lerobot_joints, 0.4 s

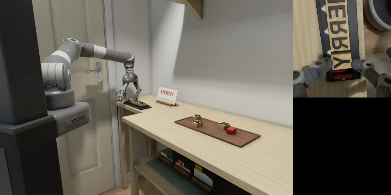R joints -39 68 -71 75 23 98 161, 684 1 47, -13 -13 -98, -77 64 2, 35, tips 0 -31 175, 30 94 176, 0 28 178, -30 95 176. Torso joints 637. Base. Camera -418 -599 306, 90 40 -20, 40 -92 -2
{"j1.pos": -39.2, "j2.pos": 67.9, "j3.pos": -71.4, "j4.pos": 75.5, "j5.pos": 23.1, "j6.pos": 98.4, "j7.pos": 161.1, "grip.pos": 23, "thumb_x.pos": 0.0, "thumb_y.pos": -30.7, "thumb_z.pos": 175.3, "index_x.pos": 30.3, "index_y.pos": 94.4, "index_z.pos": 176.3, "middle_x.pos": 0.0, "middle_y.pos": 27.7, "middle_z.pos": 177.9, "ring_x.pos": -30.3, "ring_y.pos": 95.0, "ring_z.pos": 176.0, "t1.pos": 637.0, "forward.pos": 0.0, "left.pos": 0.0, "turn_left.pos": 0.0}

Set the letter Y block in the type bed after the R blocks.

{"j1.pos": -39.2, "j2.pos": 68.0, "j3.pos": -71.4, "j4.pos": 76.3, "j5.pos": 23.7, "j6.pos": 97.5, "j7.pos": 160.9, "grip.pos": 13, "thumb_x.pos": 0.0, "thumb_y.pos": -22.8, "thumb_z.pos": 173.6, "index_x.pos": 30.3, "index_y.pos": 94.0, "index_z.pos": 176.4, "middle_x.pos": 0.0, "middle_y.pos": 15.0, "middle_z.pos": 174.5, "ring_x.pos": -30.3, "ring_y.pos": 94.7, "ring_z.pos": 176.1, "t1.pos": 636.9, "forward.pos": 0.0, "left.pos": 0.0, "turn_left.pos": 0.0}
